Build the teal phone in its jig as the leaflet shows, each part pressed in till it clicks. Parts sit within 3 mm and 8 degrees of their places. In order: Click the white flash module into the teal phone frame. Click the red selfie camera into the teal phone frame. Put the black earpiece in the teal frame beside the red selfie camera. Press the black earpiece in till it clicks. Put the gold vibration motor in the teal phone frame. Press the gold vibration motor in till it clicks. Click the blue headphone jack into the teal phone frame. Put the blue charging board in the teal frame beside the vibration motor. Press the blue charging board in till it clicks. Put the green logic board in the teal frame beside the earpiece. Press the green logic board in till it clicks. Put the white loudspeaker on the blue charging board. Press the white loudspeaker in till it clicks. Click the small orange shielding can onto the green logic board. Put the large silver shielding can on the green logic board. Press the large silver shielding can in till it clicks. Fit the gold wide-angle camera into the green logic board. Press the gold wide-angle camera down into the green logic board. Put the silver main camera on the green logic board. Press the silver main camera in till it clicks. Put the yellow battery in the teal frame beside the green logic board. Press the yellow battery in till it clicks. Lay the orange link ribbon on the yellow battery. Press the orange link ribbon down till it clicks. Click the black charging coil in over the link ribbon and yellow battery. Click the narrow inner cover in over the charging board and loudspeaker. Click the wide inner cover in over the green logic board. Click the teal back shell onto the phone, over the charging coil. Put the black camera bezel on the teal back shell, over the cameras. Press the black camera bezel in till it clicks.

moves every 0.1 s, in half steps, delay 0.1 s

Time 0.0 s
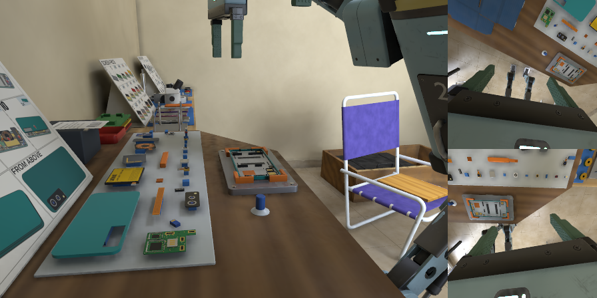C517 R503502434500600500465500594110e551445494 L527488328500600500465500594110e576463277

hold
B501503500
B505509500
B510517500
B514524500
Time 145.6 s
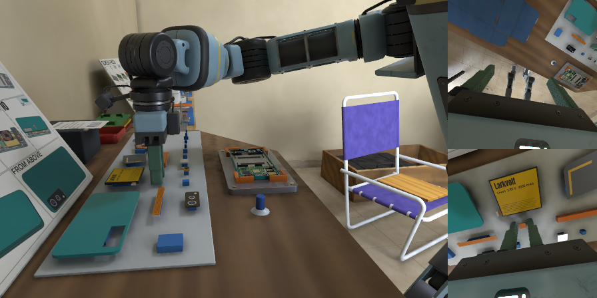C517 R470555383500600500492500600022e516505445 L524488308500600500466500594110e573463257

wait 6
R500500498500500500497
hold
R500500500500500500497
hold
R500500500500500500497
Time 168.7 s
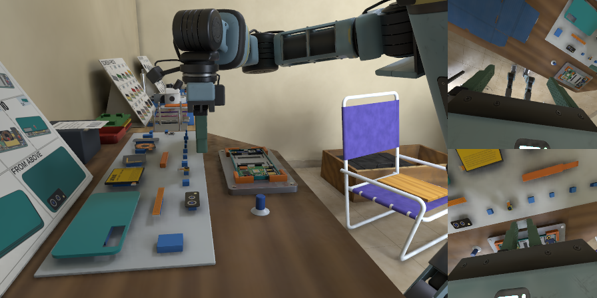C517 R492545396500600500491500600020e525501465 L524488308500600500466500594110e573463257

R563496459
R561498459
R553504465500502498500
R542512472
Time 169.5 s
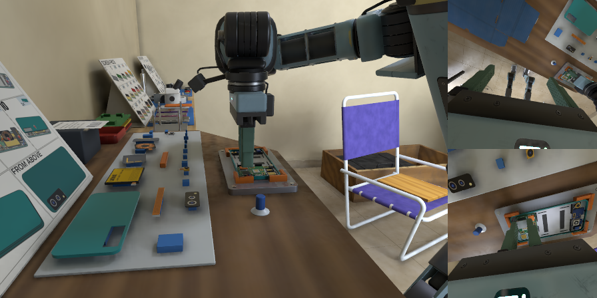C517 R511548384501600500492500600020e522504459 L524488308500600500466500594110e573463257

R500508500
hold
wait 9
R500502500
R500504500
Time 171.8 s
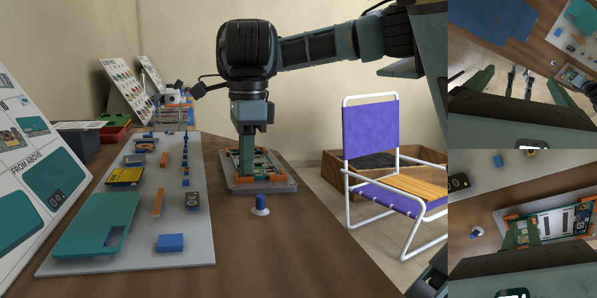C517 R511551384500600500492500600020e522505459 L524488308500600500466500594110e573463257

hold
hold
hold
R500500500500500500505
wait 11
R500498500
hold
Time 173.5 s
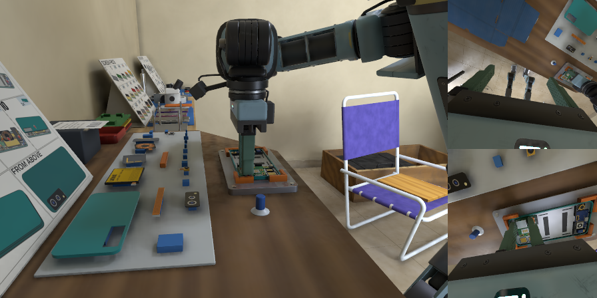C517 R511551384500600500492500600025e522505459 L524488308500600500466500594110e573463257

R498498504500500500507
R499498508
R499498512
R499500512500498500500
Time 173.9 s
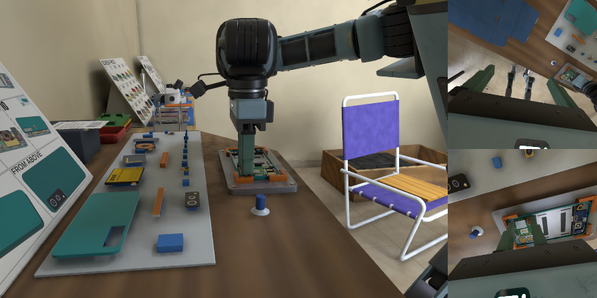C517 R510551385500600500492500600032e523505460 L524488308500600500466500594110e573463257

R499500512
R499500512
R499500512
R499502508
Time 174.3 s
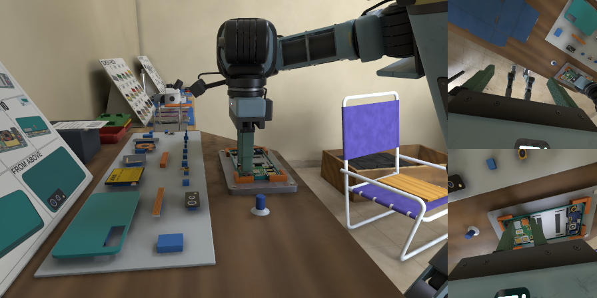C517 R510550387500600500491500600032e524504463 L524488308500600500466500594110e573463257

R501502506
hold
R500502500
hold
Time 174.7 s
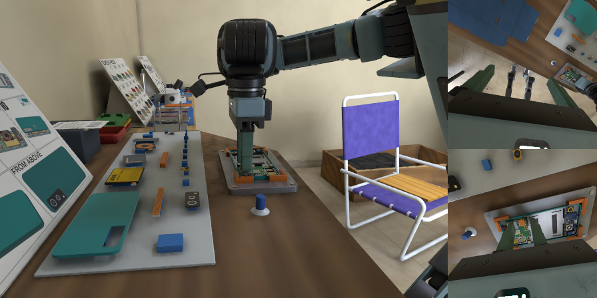C517 R510551389500600500491500600032e525504464 L524488308500600500466500594110e573463257

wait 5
R500502500
hold
R500502500
R500504502
hold
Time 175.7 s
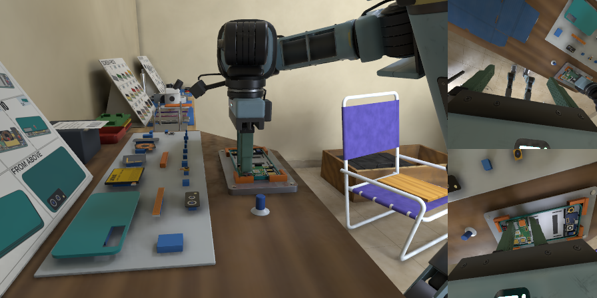C517 R510551389500600500491500600032e525504464 L524487308500600500466500594110e573463257

hold
R500504500
hold
hold
R500506500
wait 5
R500508500
hold
hold
hold
hold
R500502500
R498494500500498500497
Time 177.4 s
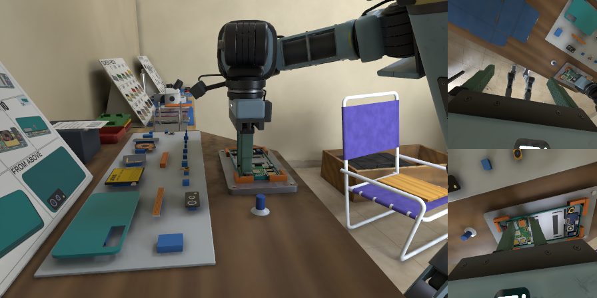C517 R510551389500600500491500600032e525505464 L524487308500600500466500594110e573463257

R496482500
R492472501
R478472502500502500497
R462478503e494482495
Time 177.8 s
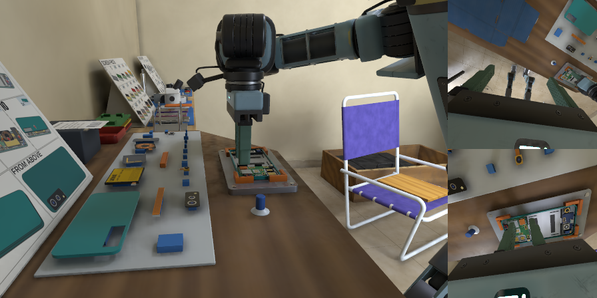C517 R509547389500600500491500600025e525503464 L524487308500600500466500594110e573463257

R444488503502500500497
R430496504
R424500506
R424502504
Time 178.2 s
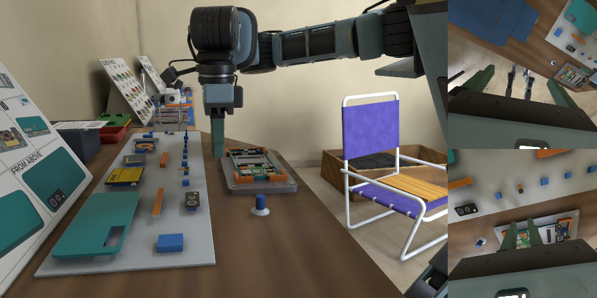C517 R498545389500600501491500600023e523501461 L524487308500600500466500594110e573463257

R434508504
R446516505
R464522503500500502497
R482524500
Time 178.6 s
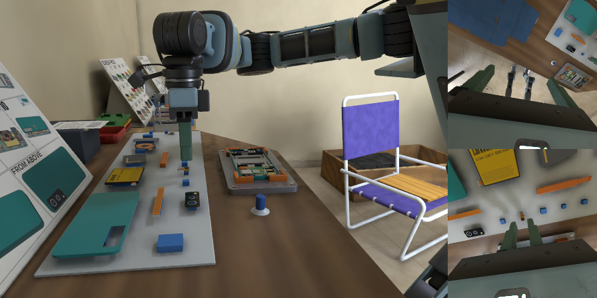C517 R483547391500600500491500600023e521502457 L524488308500600500466500594110e573463257

R494520499
R498514500
R500508502
hold
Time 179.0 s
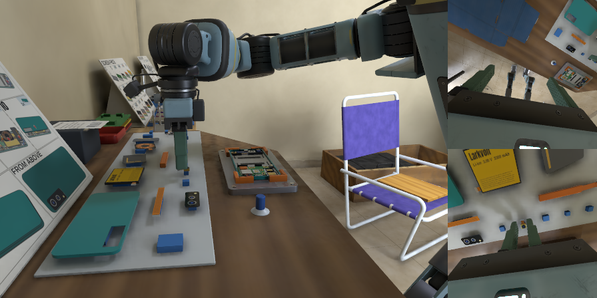C517 R481551390500600500491499600020e520503456 L524487308500600500466500594110e573463257

hold
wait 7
R500502500
R500504500
R500506500
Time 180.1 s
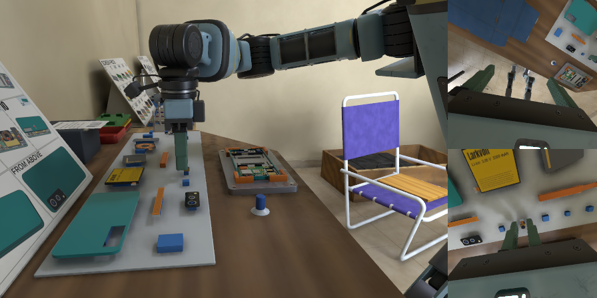C517 R481552391500600500491499600020e521503456 L524488308500600500466500594110e573463257

R500506500
R500504500
R500504500
hold
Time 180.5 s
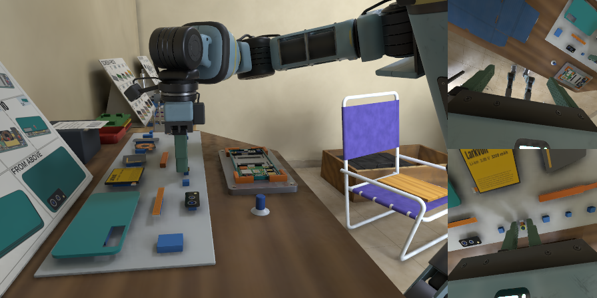C517 R481553391500600500491499600020e521504456 L524488308500600500466500594110e573463257

hold
R500500500498500500500
hold
hold
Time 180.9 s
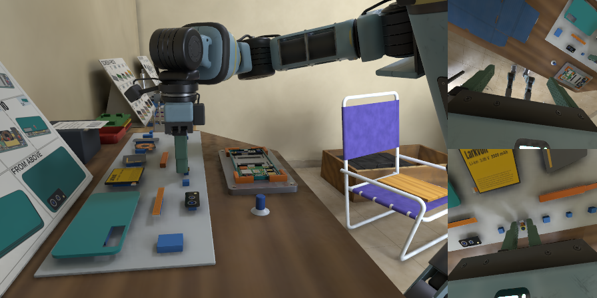C517 R481553391499600500491500600020e521504457 L524488308500600500466500594110e573463257

hold
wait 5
R500500500500500500497
hold
R500500500500500500497
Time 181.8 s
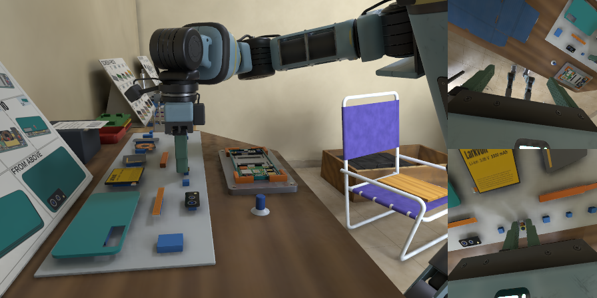C517 R481553391500600500491500600017e521504457 L524488308500600500466500594110e573463257

hold
R500500500500500500497
hold
R500500500500500500497
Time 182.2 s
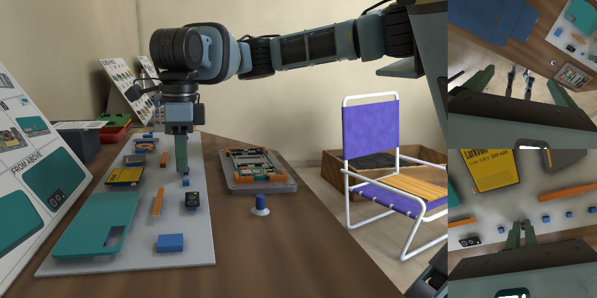C517 R481553391500600500491500600011e521504457 L524488308500600500466500594110e573463257

hold
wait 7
R500494500
R502486498
R504478498
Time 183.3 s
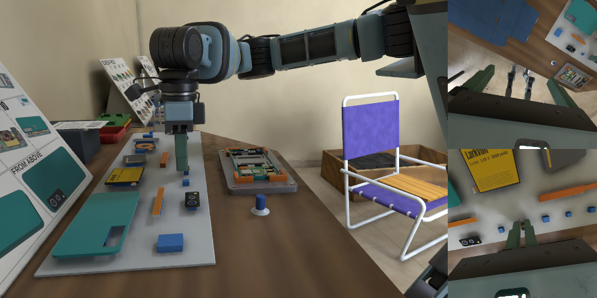C517 R481552391500600500491500600011e521504457 L524488308500600500466500594110e573463257

R508472499
R522472500e501482508
R540478497
R558486493
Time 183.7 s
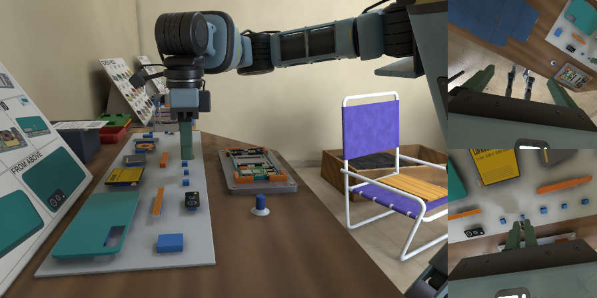C517 R485546390499600500491500600011e521501458 L524487308500600500466500594110e573463257

R572494492
R578498491
R578498493
R580498493
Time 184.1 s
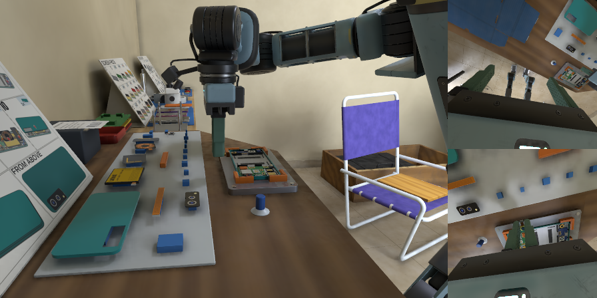C517 R500545389499600500491500600011e523501461 L524488308500600500466500594110e573463257

R578498493
R566502494e502498504
R554510495
R538518497
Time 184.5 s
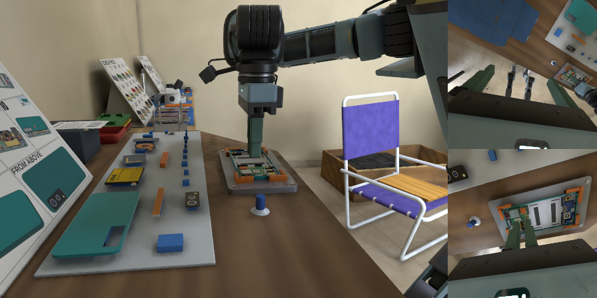C517 R516545387499600500491500600011e524502463 L524488308500600500466500594110e573463257

R522522498
R508520499
R502516500
hold
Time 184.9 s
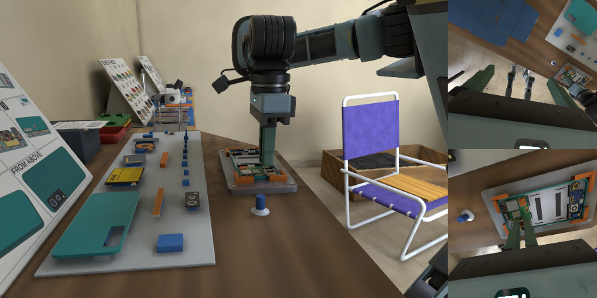C517 R520549387499600500491500600011e525504464 L524488308500600500466500594110e573463257

hold
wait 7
R500502500
hold
R500502500
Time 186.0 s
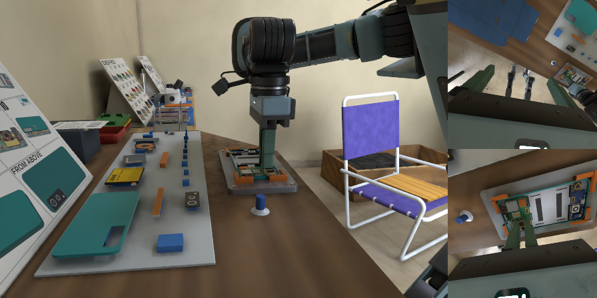C517 R520550387499600500491500600011e525504464 L524488308500600500466500594110e573463257

R500504500
R498506500
R498504500502498500500
R500502500
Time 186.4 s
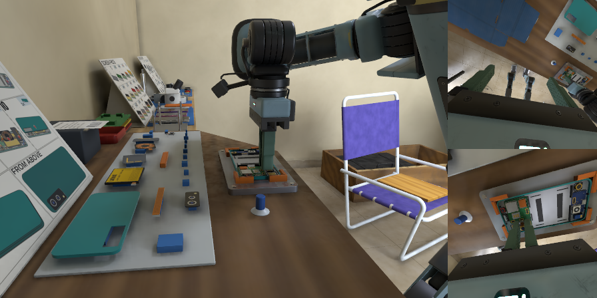C517 R520551387499600500491500600011e525505464 L524488308500600500466500594110e573463257

R500500500500500500500
R500500500
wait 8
R500502500
hold
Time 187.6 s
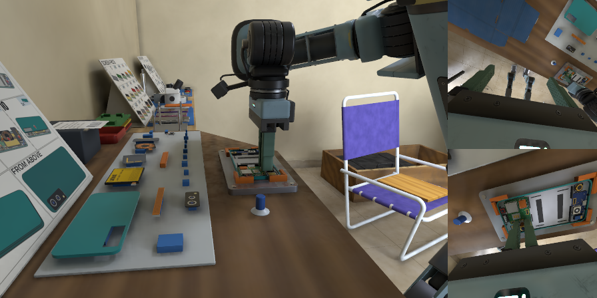C517 R520551387500600500490500600011e525505463 L524488308500600500466500594110e573463257

hold
hold
R500502500
hold
hold
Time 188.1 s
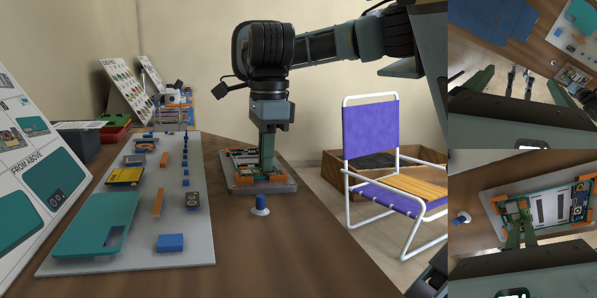C517 R520552387500600500490500600011e525505463 L524488308500600500466500594110e573463257

R500502500
hold
R500502500
hold
R500502500
hold
hold
R500504500
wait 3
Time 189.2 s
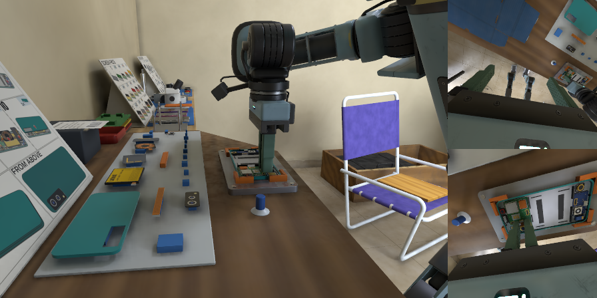C517 R520552387500600500490500600011e525505463 L524487308500600500466500594110e573463257

R500506500
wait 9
R500504500
R500502500500500500506
hold
hold
hold
hold
hold
hold
R500500498
R500496498
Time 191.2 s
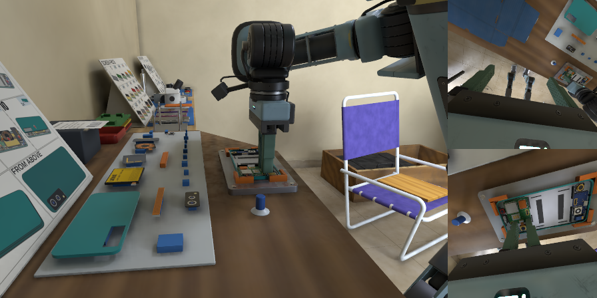C517 R520552387500600500490500600016e525505464 L524487308500600500466500594110e573463257

R500494500
R500492502
R500492502
R502494506
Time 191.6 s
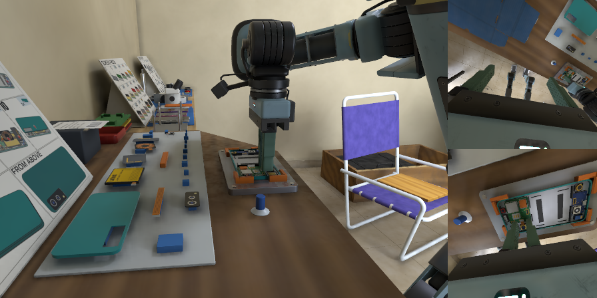C517 R520551387499600500491500600017e525505463 L524488308500600500466500594110e573463257

R505498510
R505500512500500498500
R505500512
R503500508
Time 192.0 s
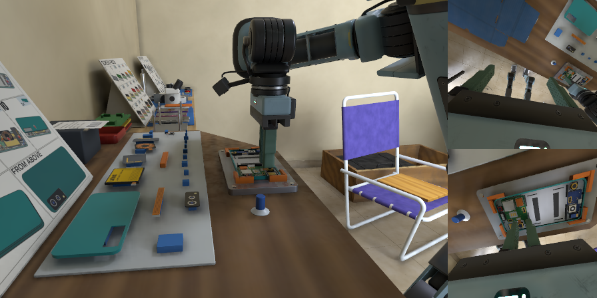C517 R521550389500600500490500600017e526504465 L524487308500600500466500594110e573463257

R501502506
hold
R500502502
hold
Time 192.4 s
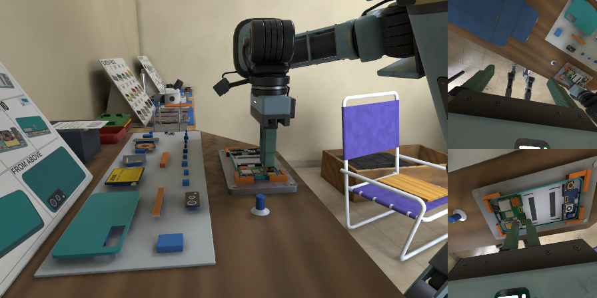C517 R521550390500600500491500600017e527504467 L524488308500600500466500594110e573463257

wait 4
R500502498
hold
R500502500
hold
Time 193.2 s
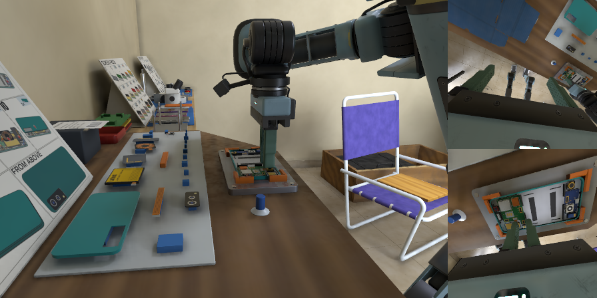C517 R521551390500600500491500600017e527504467 L524488308500600500466500594110e573463257

hold
R500502500
hold
R500502500
hold
R500504500
hold
R500506500
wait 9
R500500502
R500494502
R498482504
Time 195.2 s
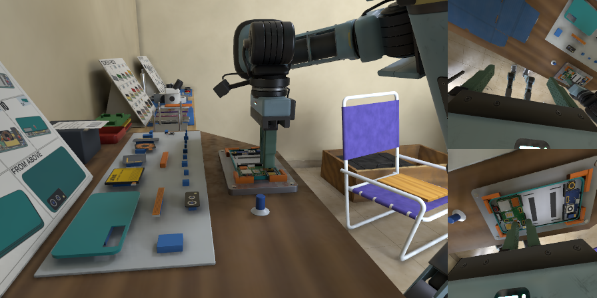C517 R521551390500600500491500600017e527504467 L524488308500600500466500594110e573463257

R495472506500502500500
R486472519
R475480534500502500508
R462490551500504500500
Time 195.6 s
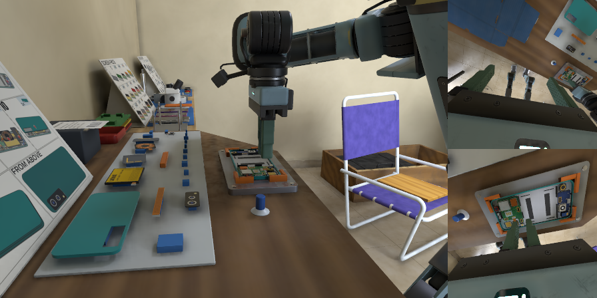C517 R520546392500600500491500600017e527502468 L524487308500600500466500594110e573463257

R453498562500506500500
R451502566500506500500
R451504566500504500500e533480537
R451504564502504500500
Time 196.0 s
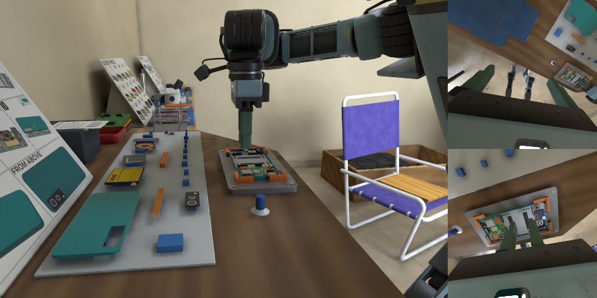C517 R510545405501600500495500600025e535499478 L524487308500600500466500594110e573463257

R451502566502506500500
R451502566500506502500
R453502564500506502500
R453502566500506500500
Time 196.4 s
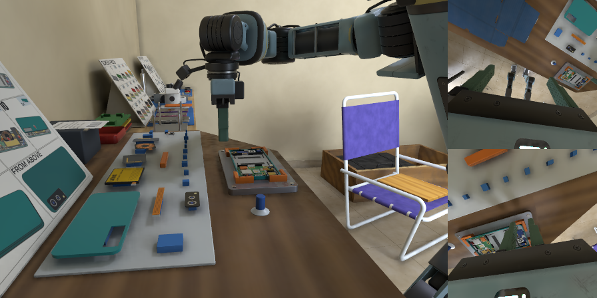C517 R499545420501600500499500600025e541496484 L524488308500600500466500594110e573463257

R453502566500506500500
R453504566500506502500
R451504566500504502500
R451502566500504500500
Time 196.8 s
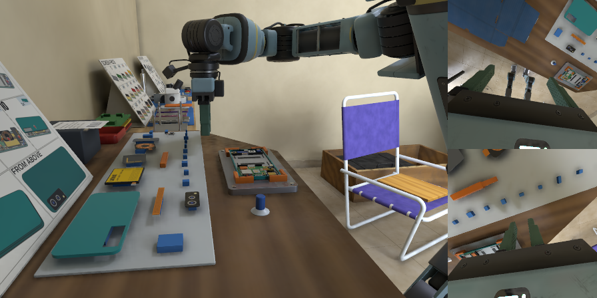C517 R489546434500600500504500600025e545495488 L524488308500600500466500594110e573463257

R452502568502506500500
R454502568502506500500
R453502566500506500500
R451502566500506502500e489496493
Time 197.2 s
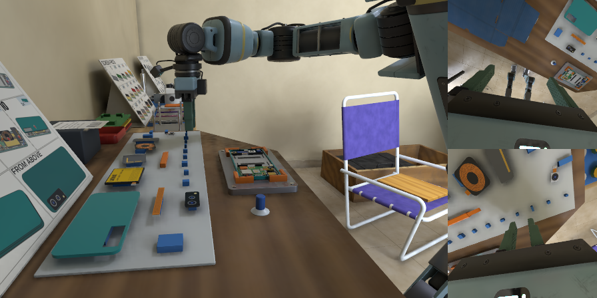C517 R478547449501600500507500600025e545495488 L524488308500600500466500594110e573463257

R451504564502506502500
R457506558
R466514547500504500500
R477518532
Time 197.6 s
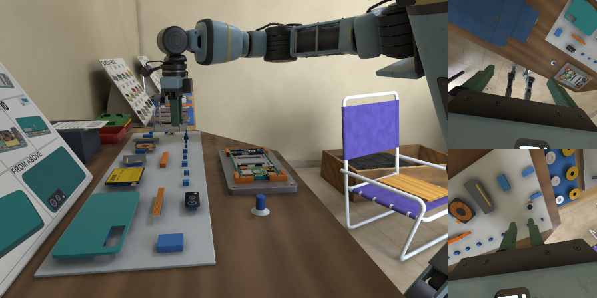C517 R468548463501600500511500599025e542495485 L524488308500600500466500594110e573463257

R486520519
R493520509
R498516502
hold
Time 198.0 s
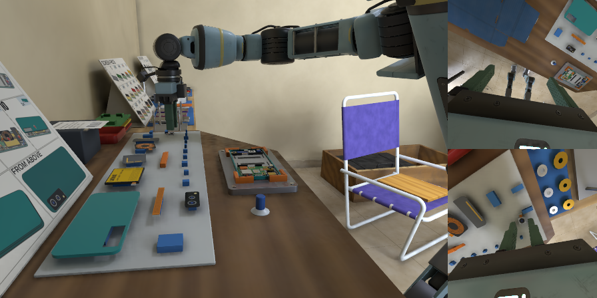C517 R464552468501600500513500599025e540496483 L524487308500600500466500594110e573463257

hold
R500500500
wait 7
R500502500
R500504500
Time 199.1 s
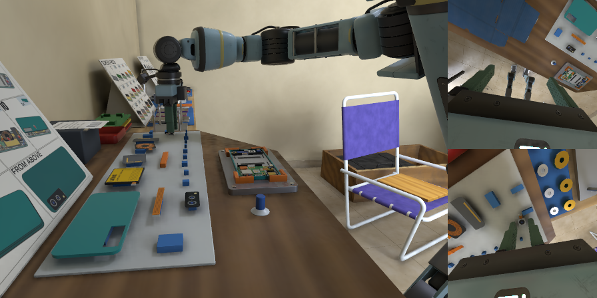C517 R464553468501600500513500599025e540497483 L524488308500600500466500594110e573463257

R500504498
R500506498
R500506500
R500506500
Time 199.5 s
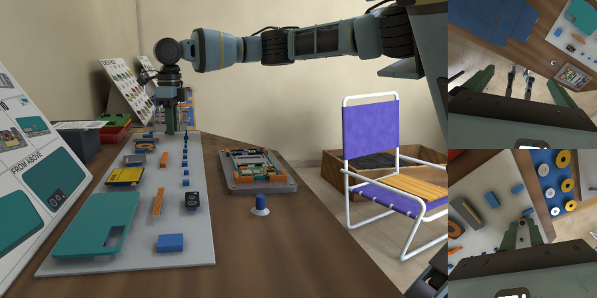C517 R464554468501600500513500599025e540497483 L524488308500600500466500594110e573463257

R500506500
hold
R500502500
hold
hold
